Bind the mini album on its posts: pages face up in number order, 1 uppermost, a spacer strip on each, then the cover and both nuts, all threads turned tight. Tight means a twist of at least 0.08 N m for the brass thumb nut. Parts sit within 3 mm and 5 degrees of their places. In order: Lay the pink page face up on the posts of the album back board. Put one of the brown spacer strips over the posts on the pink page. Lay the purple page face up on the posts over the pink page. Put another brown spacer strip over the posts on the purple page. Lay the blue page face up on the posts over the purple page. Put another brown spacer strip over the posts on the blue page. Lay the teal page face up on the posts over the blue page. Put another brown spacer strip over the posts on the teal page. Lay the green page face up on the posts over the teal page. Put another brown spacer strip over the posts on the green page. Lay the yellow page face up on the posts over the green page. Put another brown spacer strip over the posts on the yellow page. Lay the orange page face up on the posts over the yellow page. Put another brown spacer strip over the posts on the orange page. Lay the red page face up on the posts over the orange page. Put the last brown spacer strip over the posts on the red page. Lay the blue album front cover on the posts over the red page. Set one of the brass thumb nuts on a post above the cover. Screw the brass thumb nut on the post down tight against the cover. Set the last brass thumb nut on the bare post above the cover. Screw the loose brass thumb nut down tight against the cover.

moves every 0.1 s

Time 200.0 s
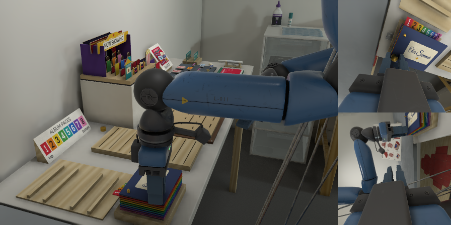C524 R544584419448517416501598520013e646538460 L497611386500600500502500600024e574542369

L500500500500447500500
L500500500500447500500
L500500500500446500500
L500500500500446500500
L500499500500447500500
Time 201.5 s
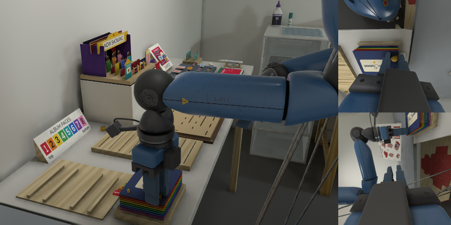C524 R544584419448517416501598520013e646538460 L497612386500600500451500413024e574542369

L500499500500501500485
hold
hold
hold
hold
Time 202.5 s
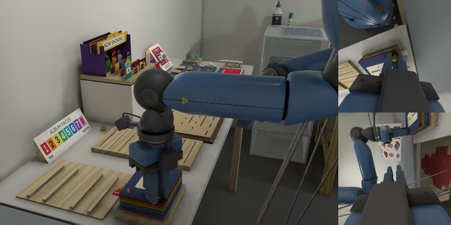C524 R544584419448517416501598520013e646538460 L497611386500600500419500442017e574542369

L500500500500551501500
L500500500500551501500
L500500500500552500500
L500500500500552500500
L500500500500551500500
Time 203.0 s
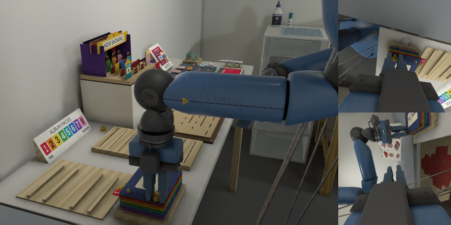C524 R544584419448517416501598520013e646538460 L497611386500600500407500536017e575542369

L500500500500551500500
L500500500500551500500
L500500500500551500500
L500500500500552500500
L500500500500552500500
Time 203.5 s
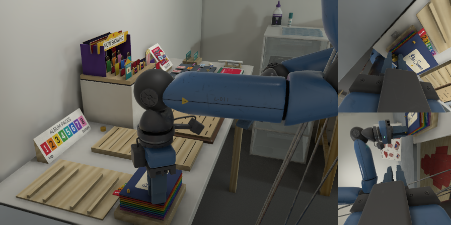C524 R544584419448517416501598520013e646538460 L497611386500600500479500598017e574542369

L500500500500551500500
L500500500500551500500
L500500500500551500500
L500500500500551500500
L500500500500552500500
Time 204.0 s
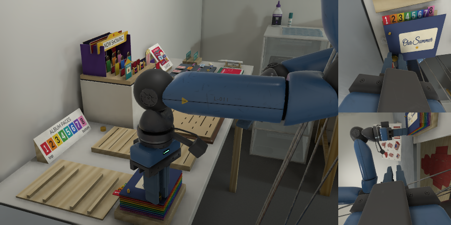C524 R544584419448517416501598520013e646538460 L497612386500600500569500572017e574542369

L500500500500552500500
L500500500500551500500
L500500500500551500500
L500500500500552500500
L501500500500552500500
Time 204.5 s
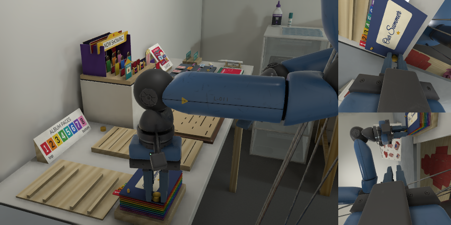C524 R544584419448517416501598520013e646538460 L497612386500600500598500482018e574542369

L501500500500541500500
L501500500500520500500
hold
hold
L500500500500511500500
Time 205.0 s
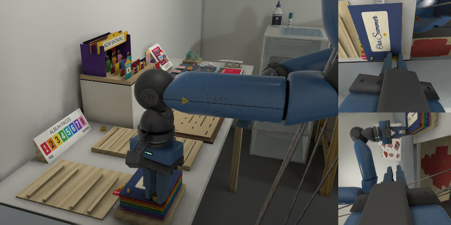C524 R544584419448517416501598520013e646538460 L497612386500600500585500447017e574542368

L500500500500521500500
L500500500500515500500
L500500500500505500500
hold
L500500500500501500500
L501500500500501500515
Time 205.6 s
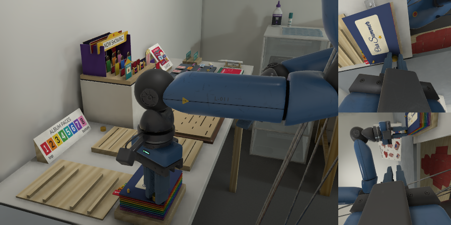C524 R544584419448517416501598520013e646538460 L497612386500600500573500432017e574542368

hold
hold
hold
hold
hold
L499498500
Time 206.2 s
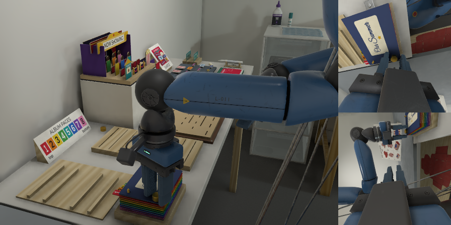C524 R544584419448517416501598520013e646538460 L497612386500600500572500431032e575542368

L499489500501497500500
L499479503502494500500
L495472513504489499500
L489470525505485499494
L483479538505484499500
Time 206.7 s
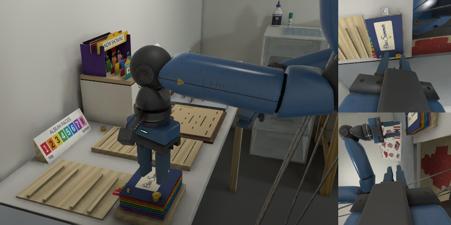C524 R544584418448517416501598520013e646538460 L495600392500600505583503444032e572543368

L479490547505485499500
L477497550505486499500
L477499551505486499500
L478500551505486499500
L478500551505486499500
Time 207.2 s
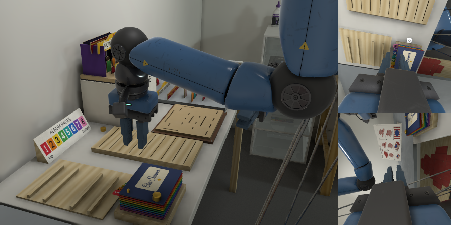C524 R544584419448517416501598520013e646538460 L482597419499599513595505469026e553546373

L477499550505486499500
L477499550505486499500
L477500550505486499500
L476500550505486500500
L476500550505486500500
